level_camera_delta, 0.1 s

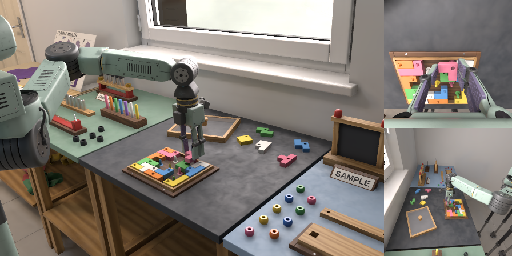R -42 534 1053, 0 100 0, 71 0 -70, 42. Base. Camera 590, -3 40 92, 100 8 0

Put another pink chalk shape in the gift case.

R500502500500501500495 B500500500
